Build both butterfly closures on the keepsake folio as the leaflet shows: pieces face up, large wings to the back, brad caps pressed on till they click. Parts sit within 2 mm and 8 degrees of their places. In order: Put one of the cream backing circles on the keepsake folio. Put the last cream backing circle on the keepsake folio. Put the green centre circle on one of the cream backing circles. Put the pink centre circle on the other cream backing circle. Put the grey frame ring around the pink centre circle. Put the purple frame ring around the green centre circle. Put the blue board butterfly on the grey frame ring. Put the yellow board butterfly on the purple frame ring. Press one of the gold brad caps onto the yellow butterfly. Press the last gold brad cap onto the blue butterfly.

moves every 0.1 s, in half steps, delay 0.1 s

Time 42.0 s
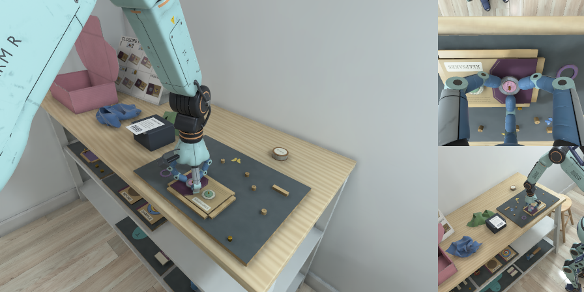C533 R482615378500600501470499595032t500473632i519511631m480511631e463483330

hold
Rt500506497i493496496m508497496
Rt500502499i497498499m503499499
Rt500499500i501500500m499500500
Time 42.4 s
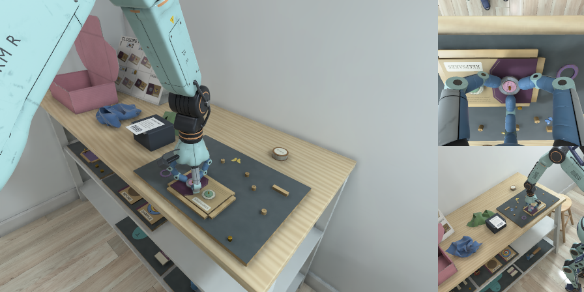C533 R482615378500600501470499595032t500473632i519511631m480511631e463483330

R499500502t500496500i503502500m497501500
R493484505500502500500t500495500i504502500m496502500
R481466511500506500500t500497500i504503500
R455470529500516500500i503502501m497502501
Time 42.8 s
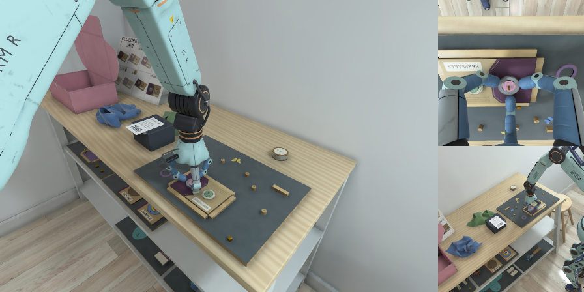C533 R481613378500600501471499596038t500469632i522513631m477512631e461481328

R428486547498524499500t500501500i502502501m498502501
R416498555498526499500i502501501
R422508551500524500500t500501500
R446522534502518501500
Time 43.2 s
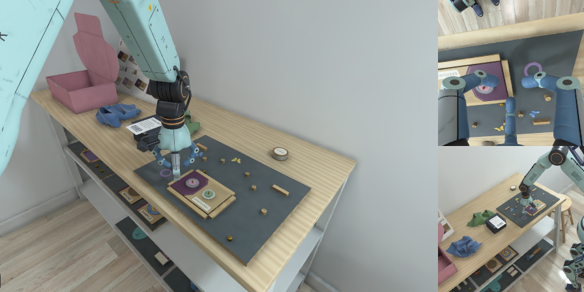C533 R468610387500600500485500599042t500470632i524514632m475514632e455482331

R472530517502510501500
R490522506
hold
hold
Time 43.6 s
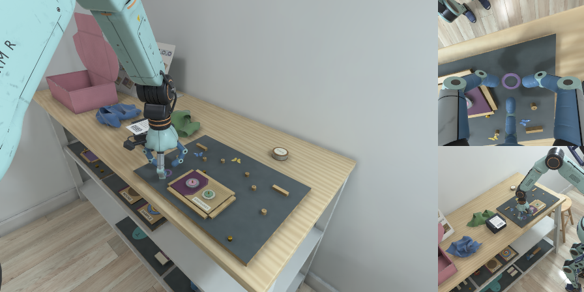C533 R461615392500600500494500600042t500470632i525515632m475514632e452486336

R500500500
R500502500
R500512500
R501520498
R503520499
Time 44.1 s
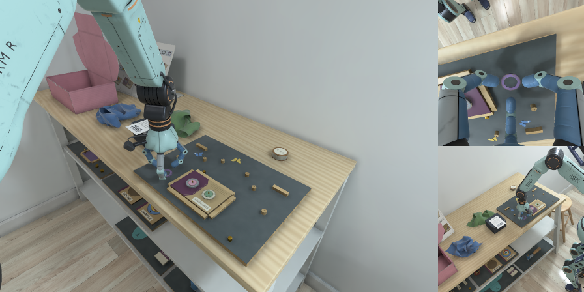C533 R461617392500600500494500600042t500470632i525515632m475514632e452487337

R500516500
R500510500
R500504500
Rm499501501
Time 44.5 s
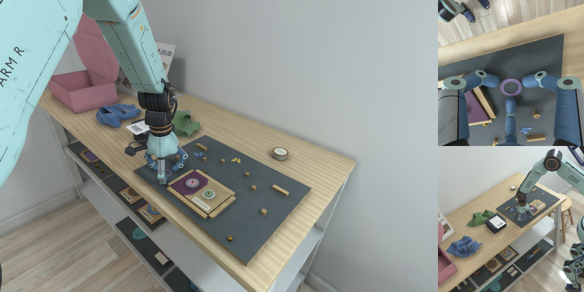C533 R461619392500600500494500600042t500470632i525515632m475514632e452488338

hold
Rt500506501i496498501m504498501
hold
Rt500505500
Rt500504500i496497500m504497500
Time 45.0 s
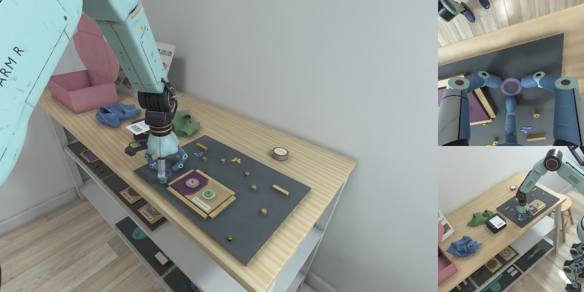C533 R461619392500600501494499600035t500475633i522513633m478513633e452488338

Ri495497500m505497500
Rt500503500
Rt500500499i498499499m503499499
Rt500502498i495497497m505498497
hold
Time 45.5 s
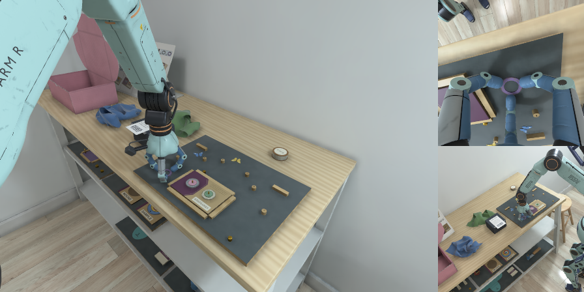C533 R461619392500600501494499600032t500476633i521512633m479511633e452488338

R501496498t500502498i495498497
R501486498
R504466495m505497497
R514452489500498500500t500503498i494497496m506497496
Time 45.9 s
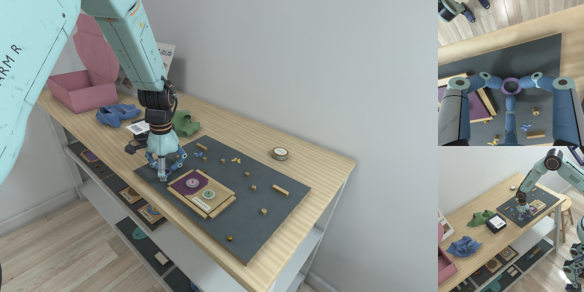C533 R461616391500600500494500600032t500476632i521512633m479511633e452486336

R544462468500490500500t500504498i493497496m507497496
R575480446500484500500i492496496m508496496
R590492435500482500500t500505497m508496495
R593498432498482499500t500506497i491496495m509495495
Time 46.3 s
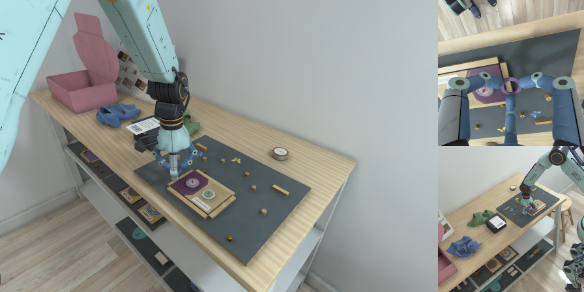C533 R475610381500600501484499599032t500476632i521511632m479511633e458480328

R591500433498482499500i490495494m510495494
R586502437498482499500t500507497i489495494
R566514452498486499500i489494493m511494493
R538526472500492500500
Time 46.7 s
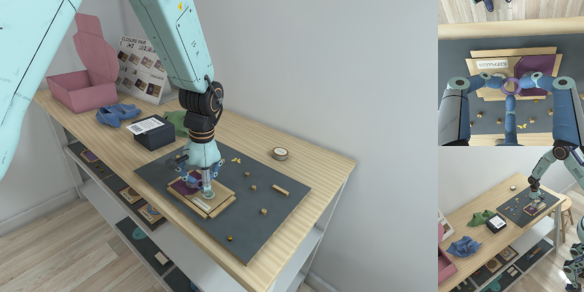C533 R493611368500600501472499596032t500476632i521512632m479511632e467479323

R515520487t500508496i488494493m512494493
R504508495
hold
R500500500498500499500
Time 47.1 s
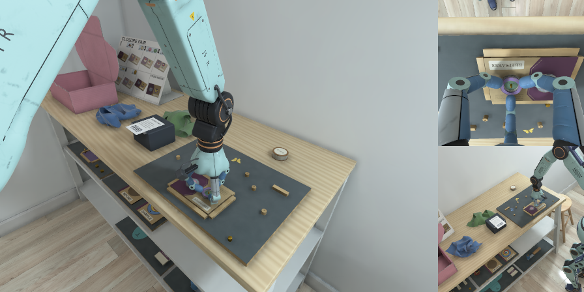C533 R495614366500600501470499595031t500476633i521511632m480511632e469480324

hold
hold
R501502503492500507500
R503504504484500514500
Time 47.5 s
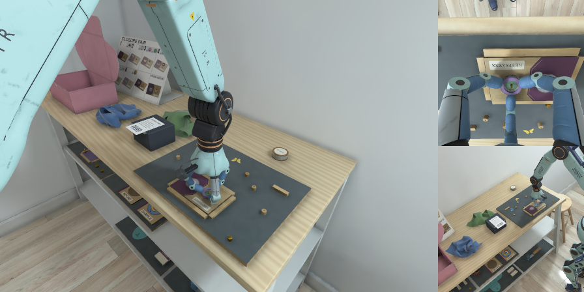C533 R495614366499600499470501595031t500476633i521511632m480511632e469480324

R503504504
R501506503496500503500
R497504496
R495502496504500497500
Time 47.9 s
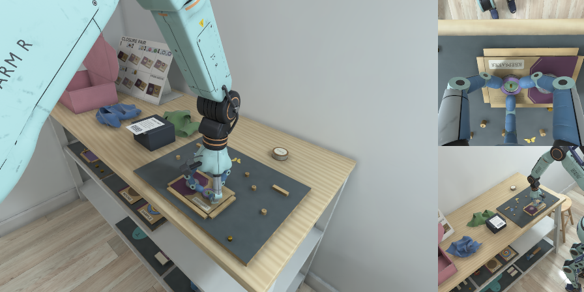C533 R495615367493600493470505595031t500476633i521511632m480511632e471483326

R497502496511500492500
R498502499514500489500
R500502500509500491500
hold
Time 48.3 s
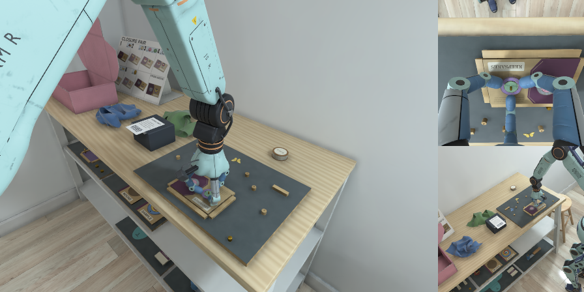C533 R495615366500600500470500595031t500476633i521511632m480511632e469481325

hold
R500500500t500506497i491495495m509495495
Rt500502499i497498499m503498499
Rt500499500i501501500m499501500
R499498502500498500500t500497500i503502500m497502500
R497482512500492500500t500496500
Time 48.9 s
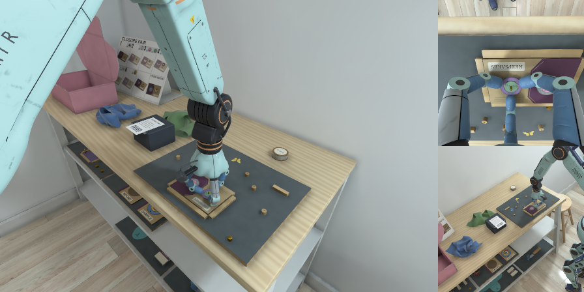C533 R495615366500600500470500595032t500476633i521512632m479511633e469481325

R496468527500482500500m497502500
R489472559500462500500i501501500
R481488589500442500500
R478498605500432500500
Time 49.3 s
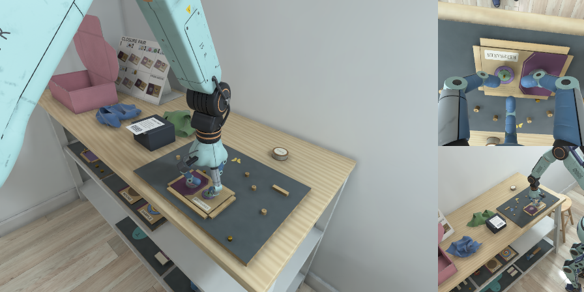C533 R493610375500600500450500587039t500472633i524513633m476513633e466482327

R479502608502428501500
R478502609501428503500
R477502607502430501500
R478502605502432501500
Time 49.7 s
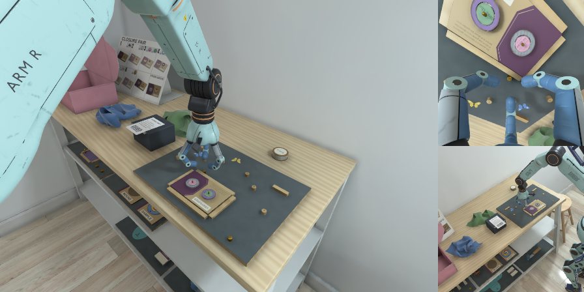C533 R488610399499600499413500549039t500472633i524514633m476514633e464493338

R480506597502436501500
R486522569502454501500
R494532535503476499500
R497524514503490499500
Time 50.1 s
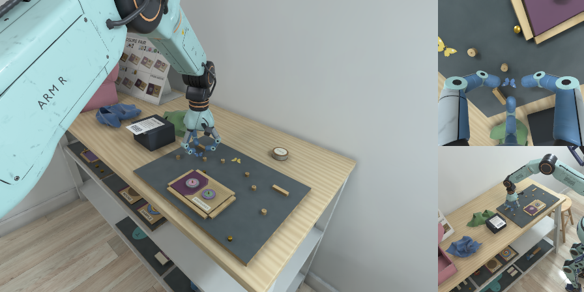C533 R484613416499600499401499511039t500472633i524514633m476514633e463505347

hold
hold
hold
R503502499500510500500t500506500i496498500m504498500
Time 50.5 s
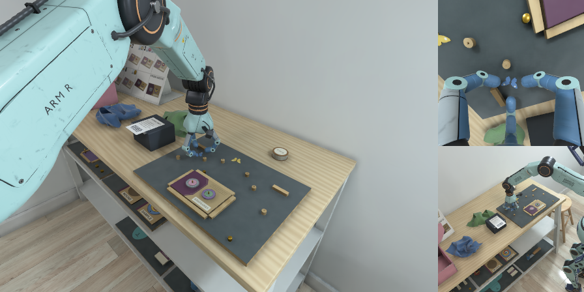C533 R484615417500600500400500509039t500472633i524514633m476514633e463506347

R504506497500518500500
R501512498500514500500i496498500m504498500
R500516500t500500499i498499499m502499499
R500518500t500503498i495497497m505497497
